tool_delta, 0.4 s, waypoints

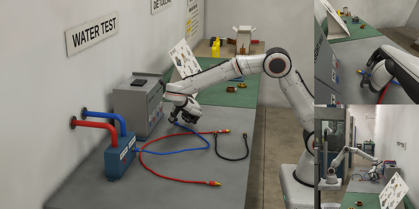R 93 747 1754, -29 86 41, 82 1 57, 15, tips 24 41 154, 24 93 157, 9 62 105, -14 57 93, -31 55 84. Base. Camera 777, -1 35 94, 100 2 0

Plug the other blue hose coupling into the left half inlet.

R499500501500500500500t500500500i500500500m500500500r500500500l501500499 B500500500
